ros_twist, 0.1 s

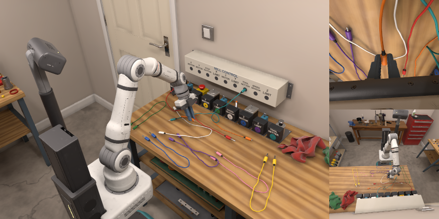R 542 -30 87, -3 -38 -92, 100 -7 -1, 12. Base. Camera -434 -910 1110, 54 60 -59, 69 -71 -9

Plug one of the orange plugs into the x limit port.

twist: {linear: {x: 0.001, y: 0.106, z: 0.159}, angular: {x: 0.00, y: 0.00, z: 0.00}}
gripper: {position: 0.000}
cmd_vel: {linear: {x: 0.000, y: 0.000}, angular: {z: 0.00}}
